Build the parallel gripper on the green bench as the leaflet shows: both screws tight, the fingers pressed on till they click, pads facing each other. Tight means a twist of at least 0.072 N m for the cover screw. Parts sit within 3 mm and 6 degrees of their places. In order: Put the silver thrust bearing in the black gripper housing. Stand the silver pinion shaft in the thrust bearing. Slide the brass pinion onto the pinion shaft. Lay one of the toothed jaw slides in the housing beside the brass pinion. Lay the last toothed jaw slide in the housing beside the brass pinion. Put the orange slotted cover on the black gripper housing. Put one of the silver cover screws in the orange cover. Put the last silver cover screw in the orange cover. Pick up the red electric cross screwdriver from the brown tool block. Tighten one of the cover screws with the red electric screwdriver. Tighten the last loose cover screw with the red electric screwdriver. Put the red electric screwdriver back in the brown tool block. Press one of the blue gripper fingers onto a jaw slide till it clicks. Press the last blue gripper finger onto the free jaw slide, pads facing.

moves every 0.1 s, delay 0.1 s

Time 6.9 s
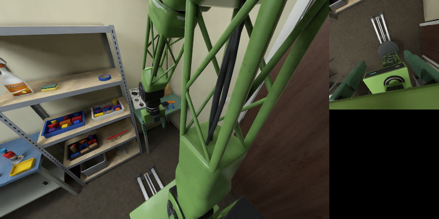C537 R484617355500600500589500546104e518464290

hold
B502500498
B508500493
B517500487
B526500480
B535501473
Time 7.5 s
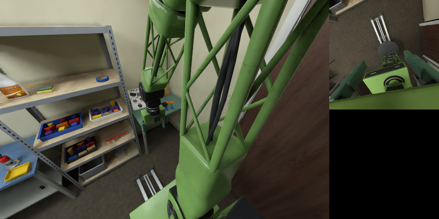C537 R484617355500600500589500546104e518464290

B542502467
B549503462
B554504458
B559507454
B563510451
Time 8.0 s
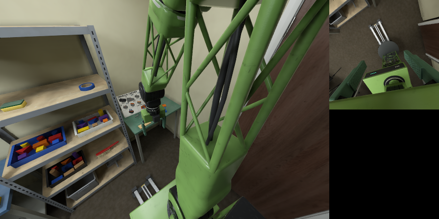C537 R484617355500600500589500546104e518464290

B566512449
B567515448
B567518447
B565520448
B562522449
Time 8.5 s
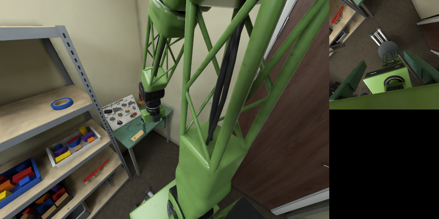C537 R484617355500600500589500546104e518464290

B558524452
B553524455
B548523459
B541522463
B534520469
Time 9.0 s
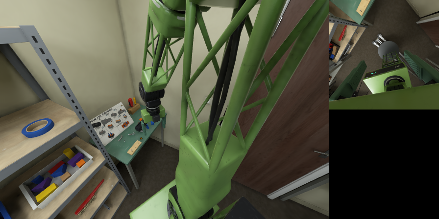C537 R484617355500600500589500546104e518464289

B528517475
B521513481
B513508487
B505504494
hold
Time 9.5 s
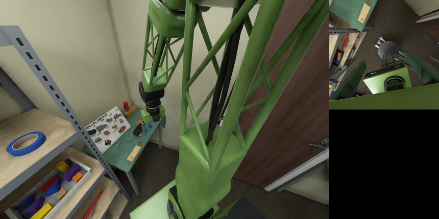C537 R484617355500600500589500546104e518464290

hold
hold
hold
hold
R497505505499497500500
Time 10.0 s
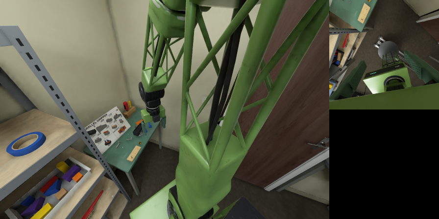C537 R484617355500600500589500546104e518464290

R493512512498494499500
R486521521497491498500
R482527526496487498500
R480530531496485499500
R479532533496485499500
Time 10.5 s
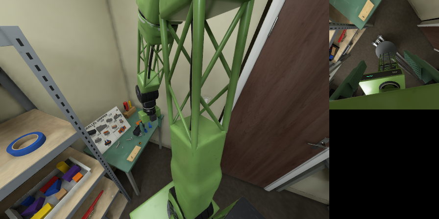C537 R477628366503600494578501563104e505468314

R478533534497484500500
R476535536497483501500
R476537538498483501500
R474539541499482501500
R472540542500481502500
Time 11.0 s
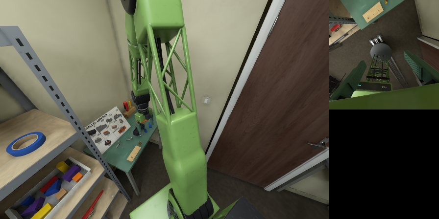C537 R464648386506599490554506584104e485482347

R472541543501481503500
R472541543501481503500
R472541544502480503500
R471541544502480503500
R471541544503481503500
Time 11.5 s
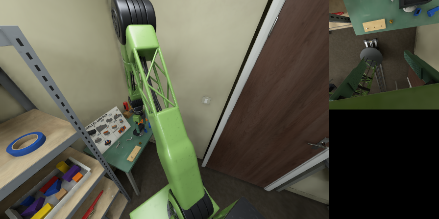C537 R448671410504600493519506598104e469502374

R472541544504482503500
R474538542504483503500
R476533538504484503500
R482524528503488503500
R489515517502493502500
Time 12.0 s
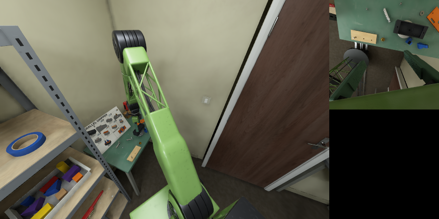C537 R435690430501600498489502599104e458521391

R495506508502497501500
hold
R500499500
hold
hold
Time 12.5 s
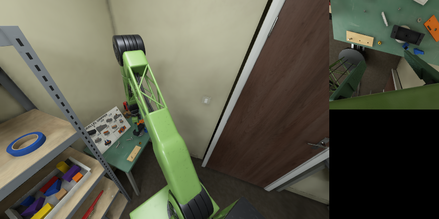C537 R434691432500600500486500599104e457522392

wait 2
R497504506500503500496
R493509514500507500485
R488518527500512500500
R483524537501518500486
R478529545501522501500
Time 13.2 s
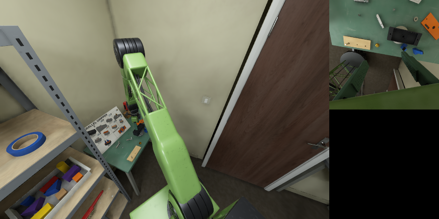C537 R430697441500600500500500600087e454531399

R476532549501524501481
R477534550501524501500
R477536549502524501480
R478539544501525501500
R480544539500525501482
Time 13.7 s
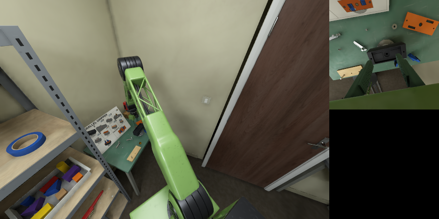C537 R418715466500600501544499590050e448556414

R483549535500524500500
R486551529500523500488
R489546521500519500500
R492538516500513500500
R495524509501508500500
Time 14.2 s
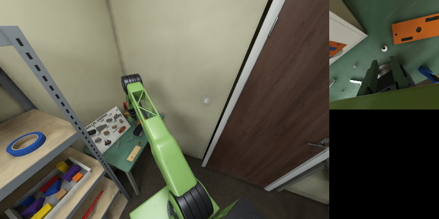C537 R410740482500600499576500565030e443584424

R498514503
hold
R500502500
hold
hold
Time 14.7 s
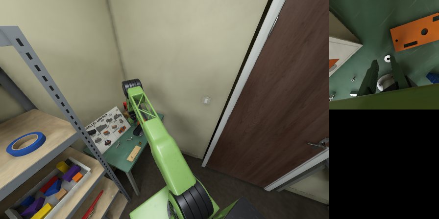C537 R409745484500600500579500562030e442588425

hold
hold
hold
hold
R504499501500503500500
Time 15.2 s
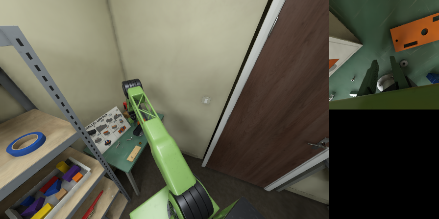C537 R409745484500600500579500562030e442588425

R509497502500507500500
R515497504500511500500
R519497505500514500500
R519500505500514500500
R516501504500511501500
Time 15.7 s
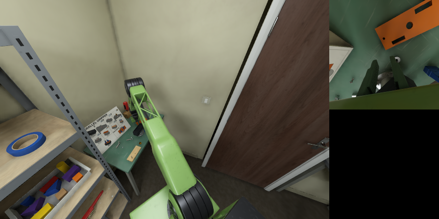C537 R417744486500600500590500544030e447586427

R509503502499506500500
R504503501500503500500
R500503500500501500500
R500501500
hold
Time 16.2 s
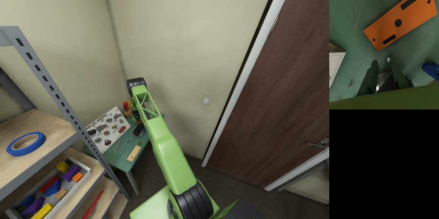C537 R420745486500600500592500539030e449586428

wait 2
R500499499500496500500
R499496499499492500500
R498493498498485500500
R498491497498478500500
R497488496498474500500
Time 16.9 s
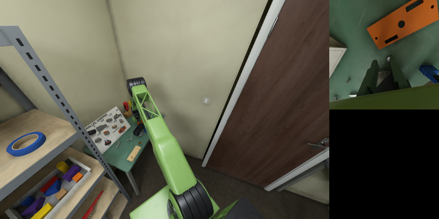C537 R419743486500600498584501554030e449585428

R496487496497472501500
R496487496497470501500
R497487496496470502500
R496487496496470502500
R497487496497471502500
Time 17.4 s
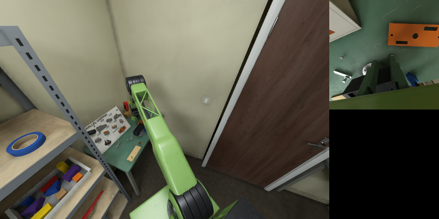C537 R417736483500600492544507590030e449580426

R496487495497471503500
R496486495497470504500
R497487496497470504500
R497488496497470504500
R497488496496471504500
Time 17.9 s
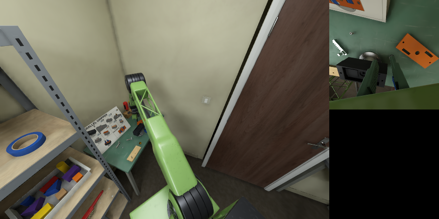C537 R415729481499599487489513599030e449576424

R497488496496471504500
R500491498497471505500
R503494500497471506500
R507498502496472506500
R509501503496473507500
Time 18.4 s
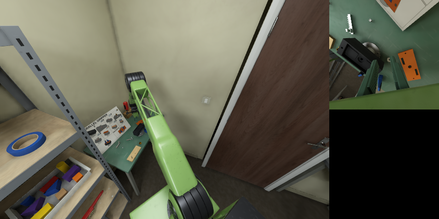C537 R416724480499598481438515577030e450575425

R511503504496473507500
R512503505496473507500
R511504505496474508500
R511505504497475509500
R510509504498478508500
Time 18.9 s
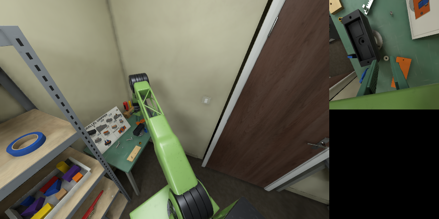C537 R421726482497596472407508536030e456580429

R508514504498482506500
R505524502498488504500
R503531500499494502500
R501531500
R500527500
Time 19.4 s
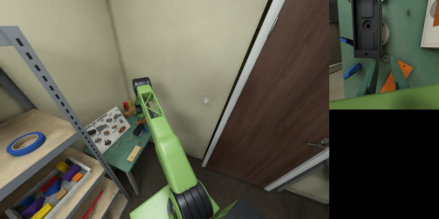C537 R425737483496595469401500512030e457591434

R500518500
R500511500
hold
hold
R500500500
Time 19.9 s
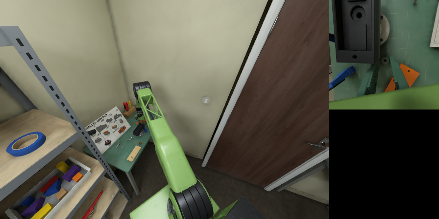C537 R425744483496595469401500513030e456596435

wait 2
R500503500
R500506499
R499511498
R499513497
R499512497
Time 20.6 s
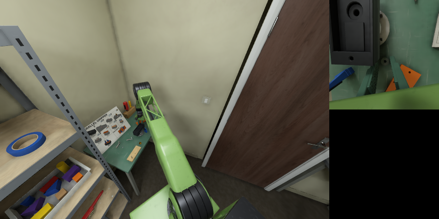C537 R424748483496595469401500513030e456599435

R500508498
hold
hold
R500500500500500500483
hold
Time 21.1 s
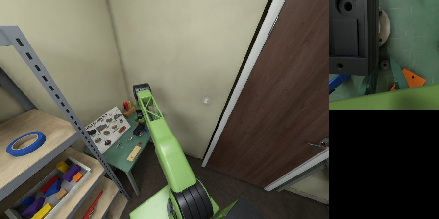C537 R424751482496595469401500513030e455600435

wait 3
R500500500500500500492
hold
hold
R500497501
R500492501
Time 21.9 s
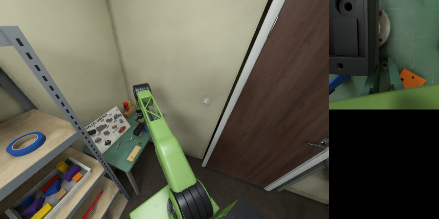C537 R424751482496595469401500513020e455600435

R500485502
R500478503
R500471502
R501466501
R500462498500501500500
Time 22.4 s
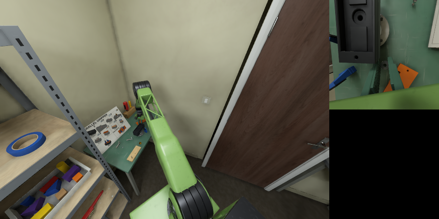C537 R424739483496595469401500513020e457590433

R500464492500502500500
R500471480499506501500
R500480469499509501500
R501491460499512500500
R501498456500514500500
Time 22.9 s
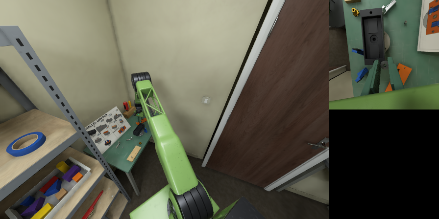C537 R424724473492595470403499523020e458571427

R501503463500511500500
R501505475500508499500
R500507487
R500505496
R500502500
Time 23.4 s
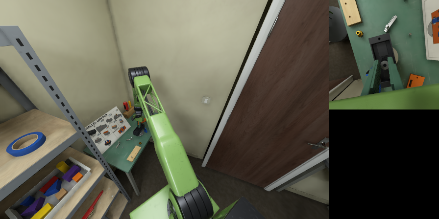C537 R425726459488595472407500538020e457566424

R500501500
hold
hold
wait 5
R500502500
R500505500
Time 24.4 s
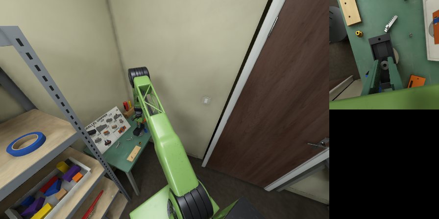C537 R425727459489595472407500537020e456567424

R500507500
R499509500
R499509500
R499508500500501501500
R500506500
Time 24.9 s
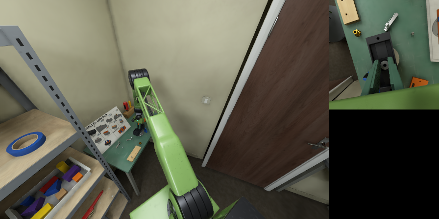C537 R424732459488595471407500538020e456571425

R501504500500500500500
R500502500
hold
hold
R500500500500500500514
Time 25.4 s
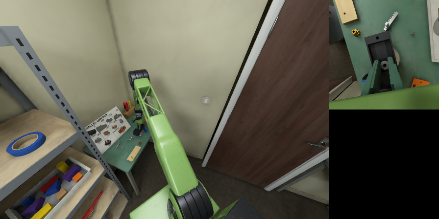C537 R424733458488595471407500538020e456571426

R500500500500500500505
hold
hold
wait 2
R500497500
R500493500500500500503
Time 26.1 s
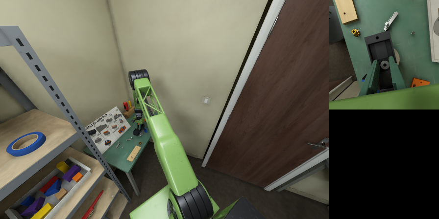C537 R424733459488595471407500538025e456571425

R501488496502502498503
R501486491504504496503
R502485482506508494497
R502487476510511492500
R502492471512513492500
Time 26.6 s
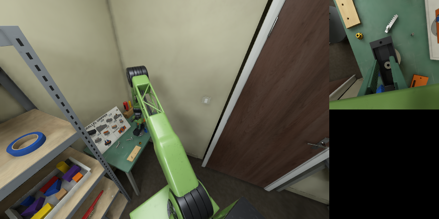C537 R425726453492598479411503546025e452560418

R502495468513514493500
R501498470511513496500
R499500474509510499500
R500501477508509500500
R500503475507511502500
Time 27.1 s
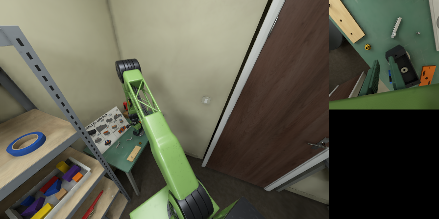C537 R426725438497600501424497565024e444550408

R498505468507514505500
R499506465507515507500
R498506466505514509500
R497505469503513510500
R497505469501514512500
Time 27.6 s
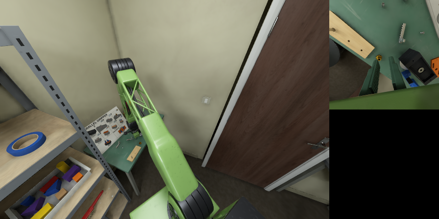C537 R425727421488598514445481581024e438550404

R496506465498515514500
R496506462495517517500
R496506459492519519500
R496506458489520520500
R495507459486520520500
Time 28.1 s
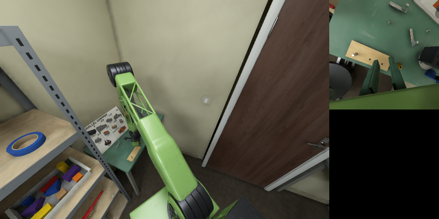C537 R423730401464592515480477595024e435559407

R495508463484519518500
R497508470486515515500
R498508479489511511500
R499508489493506506500
R500507496
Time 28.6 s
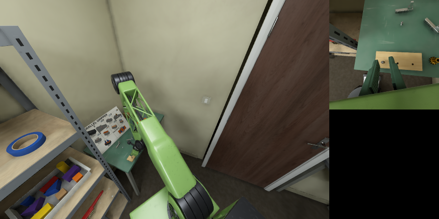C537 R421734385444583508512499599024e433574414

R500503500500500501500
hold
hold
hold
hold
R500503500
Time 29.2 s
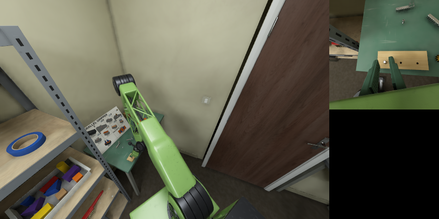C537 R421735384443582507512500599024e433576415

R499506500
R497510500
R495513500
R495514500
R496514500
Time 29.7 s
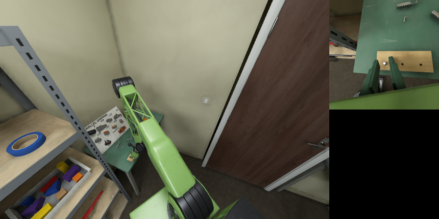C537 R419741384443582507512500599024e431582416

R497511500
R497507500
hold
hold
R500500500500500500476
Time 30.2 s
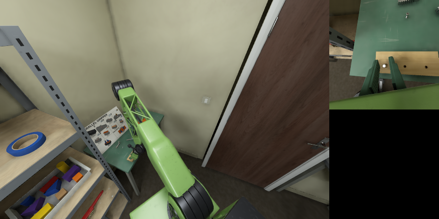C537 R418744384443582507512500599024e429585416

hold
hold
hold
hold
hold
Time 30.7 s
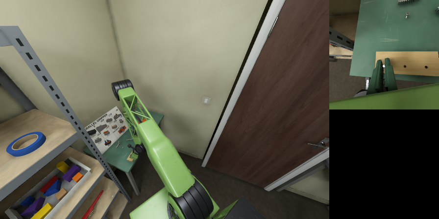C537 R418744384443582507512500599006e429585416

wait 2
R500497500
R500492500
R500485501
R501479505500501500500
R502477515501505499500
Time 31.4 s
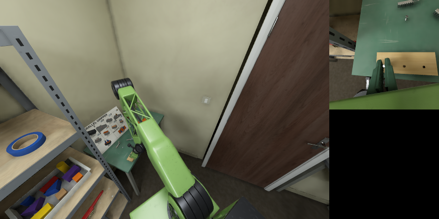C537 R418739385443582507513500599006e431578414

R502476528502509497500
R502478543503515496500
R504480556503520497500
R505481563503522497500
R505481565503523498500
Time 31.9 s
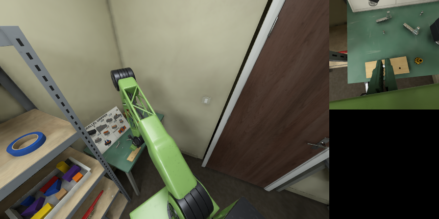C537 R419727406451584524537495593006e439560410

R505480565503524499500
R505481566502525500500
R505485565501526502500
R505491564501526503500
R505500562500524503500
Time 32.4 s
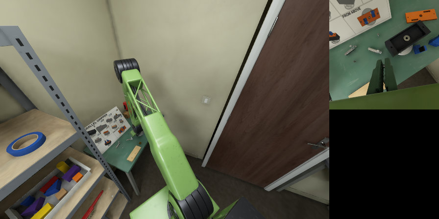C537 R422718441466583545574494567006e446550409

R505507556499523504500
R504512544499518504500
R502514531499513503500
R501510517500507501500
R501507506
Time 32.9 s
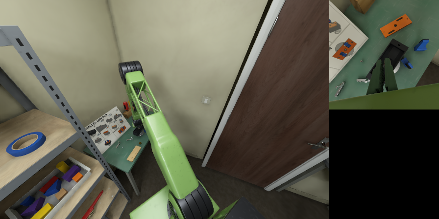C537 R424722465477582552592500539006e448557414

hold
hold
hold
hold
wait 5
R500502500
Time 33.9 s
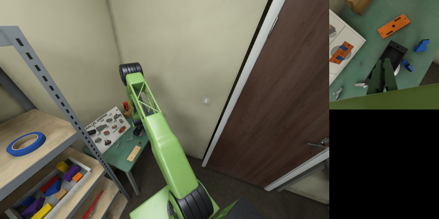C537 R424724465478582553592500539006e448558415

R499504500
R499505500
R500505500
R500505500500500501500
R500506500
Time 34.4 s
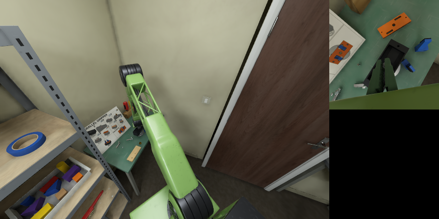C537 R424726465477582553592500539006e447560416

R500507500
R500508500
R500507500
R500505500
hold
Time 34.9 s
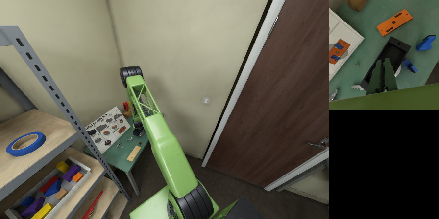C537 R424730465477582553592501539006e447564417

hold
R500500500500500500515
R500500500500500500509
hold
hold
